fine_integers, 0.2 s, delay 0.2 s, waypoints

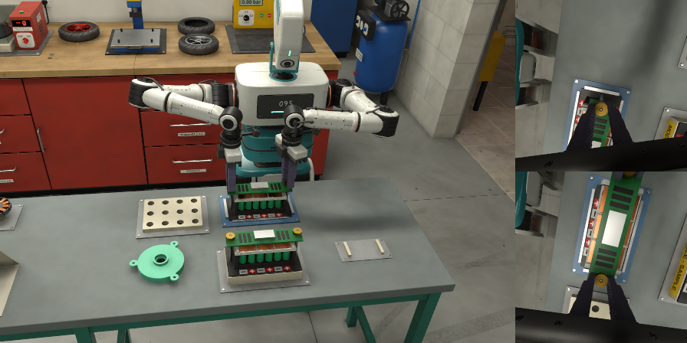R 343 -214 116, 0 0 -100, 100 8 0, 24. L 344 -15 115, 0 1 -100, 94 35 0, 24. Base. Camera 1621 -345 1094, -80 14 -58, 14 99 4
34345,-21362,11579,-21283,-23063,9,2447,34437,-1534,11464,-17831,-25802,-61,2422,0,0,0

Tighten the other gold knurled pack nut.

34397,-21338,11662,-21244,-23117,-38,5044,34405,-1560,11480,-17898,-25749,-59,5019,1,-3,3
